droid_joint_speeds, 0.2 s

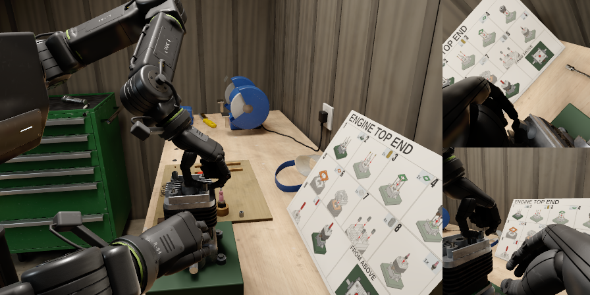R joints 35 55 -47 106 119 -35 -15, 482 -98 175, -18 76 -63, 79 49 36, 11, tips 13 27 105, 18 51 105, 3 51 105, -10 52 102, -23 53 92. L joints 115 18 -122 114 64 -66 111, 496 28 186, -1 -1 -100, -99 -12 2, 7, tips 15 -26 91, 15 -53 92, 5 -36 62, -8 -33 54, -18 -34 49. Torso joints 812. Base. Camera 625 -479 462, -18 92 -35, 98 18 -4

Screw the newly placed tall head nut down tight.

[0.00, -0.01, 0.00, -0.01, 0.00, 0.00, 0.00, 0.87, 0.000, 0.000, 0.000, 0.000, 0.000, 0.000, 0.000, 0.000, 0.000, 0.000, 0.000, 0.000, 0.000, 0.000, 0.000, 0.25, -0.80, -0.32, -0.74, 1.38, -0.48, 1.38, 0.92, 0.000, 0.000, 0.000, 0.000, 0.000, 0.000, 0.000, 0.000, 0.000, 0.000, 0.000, 0.000, 0.000, 0.000, 0.000, 0.003, 0.000, 0.000, 0.00]
